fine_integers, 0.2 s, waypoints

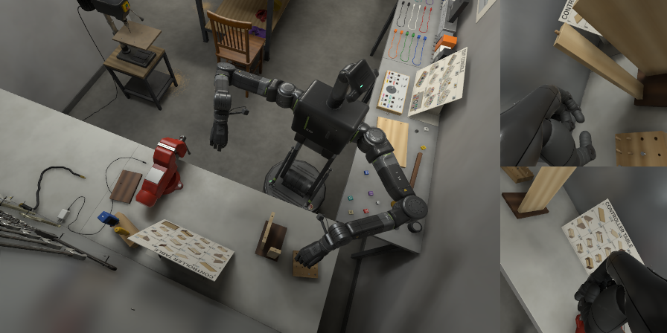R 399 -331 331, 10 -14 -98, 82 58 0, 0, tips 21 44 80, 18 47 124, 6 44 74, -10 40 66, -23 39 60. L 584 252 204, 22 13 -97, -83 55 -12, 5, tips 18 -33 106, 18 -62 108, 6 -44 74, -10 -40 66, -21 -39 60. Base. Camera 785 110 1380, -33 -24 -91, -57 82 -1
39917,-33121,33103,13747,26493,-1194,0,2114,4419,8026,1754,4687,12424,578,4370,7445,-1023,3992,6604,-2260,3916,6007,58449,25194,20410,-13757,25288,151,520,1762,-3254,10617,1796,-6186,10816,634,-4362,7430,-975,-4049,6584,-2133,-3914,5976,0,0,0

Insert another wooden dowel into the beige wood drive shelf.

39900,-33149,33129,13703,26514,-1151,0,2175,4359,8058,1734,4747,12526,576,4370,7436,-1025,3992,6595,-2239,3935,6051,57953,28502,15921,-13556,25469,61,466,1764,-3235,10621,1791,-6195,10812,624,-4376,7385,-977,-4050,6566,-2113,-3940,5944,-22,14,2
